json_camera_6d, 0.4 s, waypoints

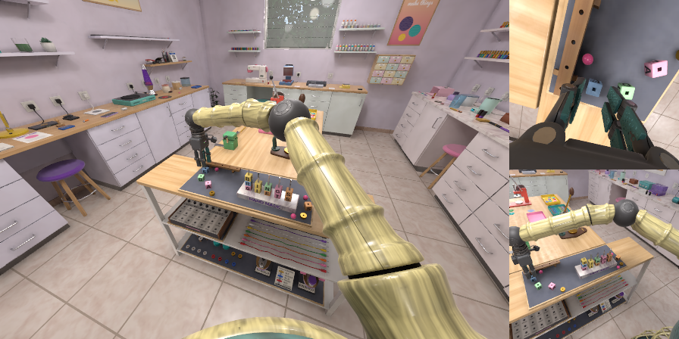R -270 -44 905, 0 82 58, -28 56 -78, 40. Base. Head -12 36. Camera 578, 0 -81 -59
{"arm": {"position": [-0.270, -0.044, 0.905], "rotation": [0.961, 0.159, -0.225, -0.275, 0.557, -0.784], "gripper": 0.040}, "base": [0.000, 0.000, 0.000], "head": [-0.209, 0.627]}

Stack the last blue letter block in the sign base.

{"arm": {"position": [-0.270, -0.012, 0.927], "rotation": [0.960, 0.163, -0.227, -0.280, 0.557, -0.782], "gripper": 0.040}, "base": [0.000, 0.000, 0.000], "head": [-0.209, 0.627]}
